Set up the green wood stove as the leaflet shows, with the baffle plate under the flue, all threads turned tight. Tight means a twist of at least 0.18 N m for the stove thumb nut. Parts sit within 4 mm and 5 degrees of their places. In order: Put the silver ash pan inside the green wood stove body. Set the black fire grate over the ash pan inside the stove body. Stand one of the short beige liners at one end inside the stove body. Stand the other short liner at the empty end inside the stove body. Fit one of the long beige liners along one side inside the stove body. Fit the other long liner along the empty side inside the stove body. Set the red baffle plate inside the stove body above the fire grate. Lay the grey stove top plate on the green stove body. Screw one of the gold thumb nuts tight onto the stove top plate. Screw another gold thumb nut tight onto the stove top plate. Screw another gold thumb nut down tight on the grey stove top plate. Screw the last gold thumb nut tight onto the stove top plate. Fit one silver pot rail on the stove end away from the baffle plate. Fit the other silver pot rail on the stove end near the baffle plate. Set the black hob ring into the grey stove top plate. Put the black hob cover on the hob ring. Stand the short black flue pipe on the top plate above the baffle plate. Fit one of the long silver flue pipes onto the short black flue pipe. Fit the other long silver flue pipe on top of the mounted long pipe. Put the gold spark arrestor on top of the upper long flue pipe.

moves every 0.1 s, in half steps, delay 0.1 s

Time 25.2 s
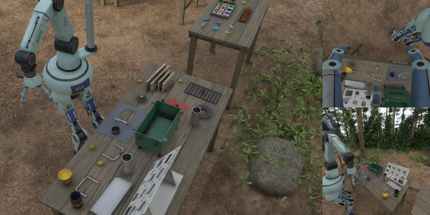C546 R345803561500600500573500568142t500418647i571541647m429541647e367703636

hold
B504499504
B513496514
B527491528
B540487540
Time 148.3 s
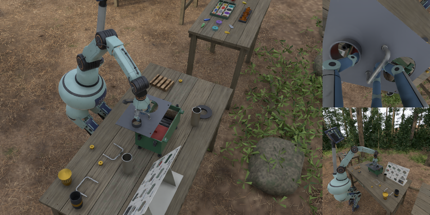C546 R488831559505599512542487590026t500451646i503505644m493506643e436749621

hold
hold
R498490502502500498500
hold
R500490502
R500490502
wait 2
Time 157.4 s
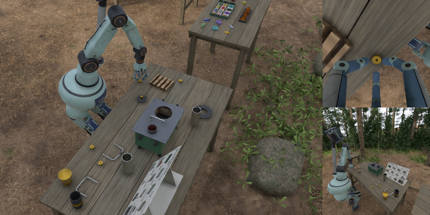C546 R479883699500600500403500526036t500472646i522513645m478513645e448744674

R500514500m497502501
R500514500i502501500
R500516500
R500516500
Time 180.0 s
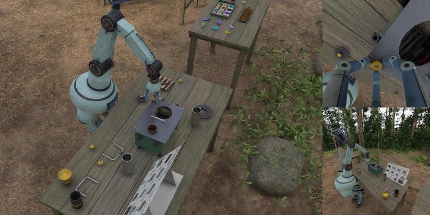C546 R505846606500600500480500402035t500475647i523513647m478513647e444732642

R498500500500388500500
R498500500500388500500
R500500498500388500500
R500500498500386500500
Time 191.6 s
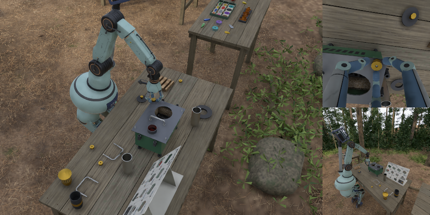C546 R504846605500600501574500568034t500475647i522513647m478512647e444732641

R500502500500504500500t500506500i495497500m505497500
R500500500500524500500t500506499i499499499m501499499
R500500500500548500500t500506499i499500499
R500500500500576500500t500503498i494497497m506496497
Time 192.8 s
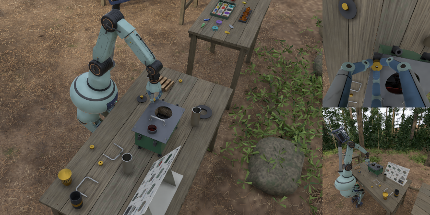C546 R504846606500600500566500425021t500483646i517509647m484509647e444732642

R500498500500612500500
R500498500500612500500
R502498500500612500500
R502498498500612500500i480495490m515488491
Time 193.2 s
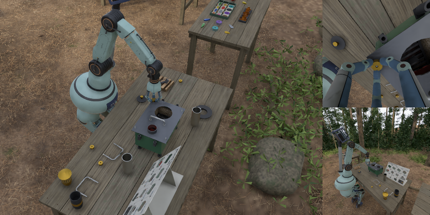C546 R504846606500600500487500401021t500483646i518507647m485511647e444732642

R502498498500612500500i479497490m513486491
R502498498500602500500
R500500498500590500500i478500491m512482491
R498498500500576500500i477504491m512480490
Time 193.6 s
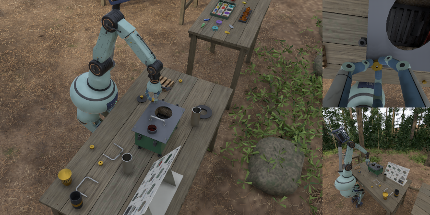C546 R505846606500600500416500446020t500484646i518502646m487514647e444732641

R498498500500564500500
R498498500500548500500i477506491m511479490
R498498502500534500500
R498500502500518500500
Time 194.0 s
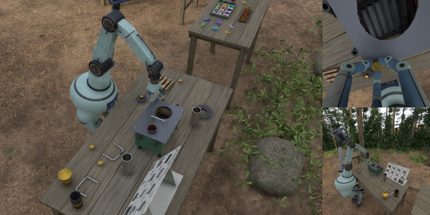C546 R505846605500600500402500483020t500484646i517504646m484512647e444732641

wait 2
Rt500509496i484499494m512489493
Rt500503499i494501498m504496498
R498498502t500499500i501501500m499501500
Rt500497500i502502500m497501500
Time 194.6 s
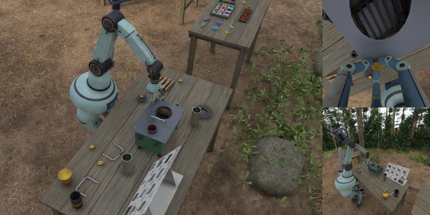C546 R505846605500600500400500490022t500483647i519504646m482511647e444732641

Rt500495500i504503500m495502500
R498500502t500492500i504507500m495502500
Rt500494500i503508500m497502500
Ri501505500
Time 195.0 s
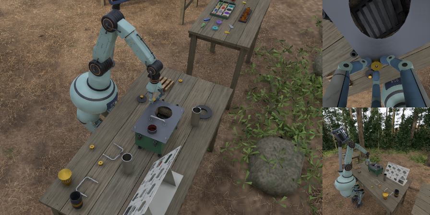C546 R505846606500600500400500490033t500476647i522509646m478513647e444732642

R500500500500496500500m500500499
R500500500500478500500
R500500500500456500500
R500500500500428500500i499501500
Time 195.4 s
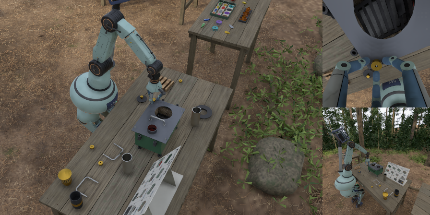C546 R505846606500600500402500479036t500474647i523512646m478513646e444732642

R500500500500412500500
R500500500500420500500
R500500500500440500500
R500500500500468500500
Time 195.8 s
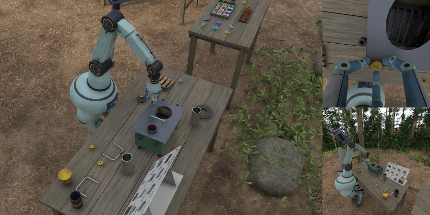C546 R505846606500600500429500429035t500474647i522513646m478513646e444732642

hold
R500500500500498500500
hold
hold
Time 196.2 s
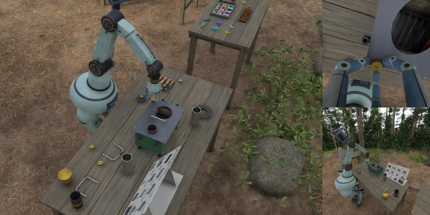C546 R505846606500600500436500423035t500474647i522513646m478513646e444732642

Rt500505500i496497500m504498500
hold
Rt500505500m504498500
Rt500505500i496498500m504498500
Rt500505500i496498500m504498500
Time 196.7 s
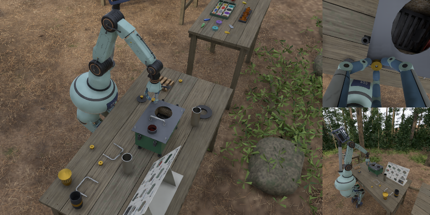C546 R505846606500600500436500423027t500479647i519511646m481511646e444732642

Rt500503500i499500500m504497500
Rt500503498i496498498m503498498
Rt500508496i490494495m509494495
R500502500t500511494i485491492m514492492
Rt500509496i488493494m511494494
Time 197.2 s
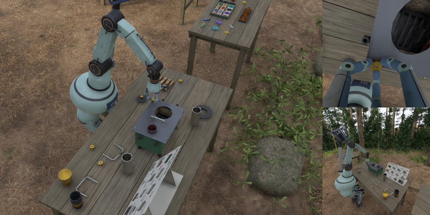C546 R505846606500600500436500423023t500482646i517510646m483510646e444732642

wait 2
R500500500500502500500m511495495
R500500500500510500500
R500500500500520500500
R500500500500532500500
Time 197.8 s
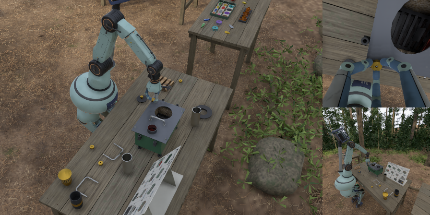C546 R505846606500600500434500425022t500482646i517510646m483510646e444732642

R500498500500540500500
R500498500500536500500i487494494m510492495
R500500500500526500500t500509496i486496494m509491495
R500500500500514500500t500510496i484496493m510489494
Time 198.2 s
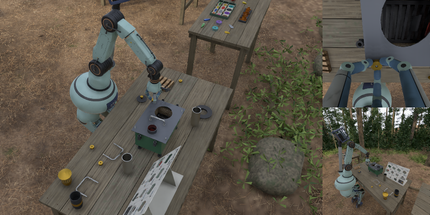C546 R505846606500600500417500444022t500482646i518507646m485512646e444732642

Rt500511495i482496492m511487493
Ri481496491
Rm510486492
R500500500500502500500i481497491
R500498500500510500500
